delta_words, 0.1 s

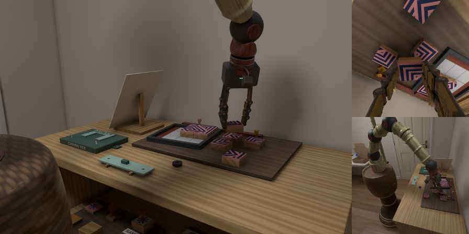R 172 217 841, -1 94 34, -100 1 -6, 49. Base. Camera 319, 0 24 97, 100 1 0

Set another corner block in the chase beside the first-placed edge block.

R left 34 down 1 away 12 cw 9 close 6 B500500500
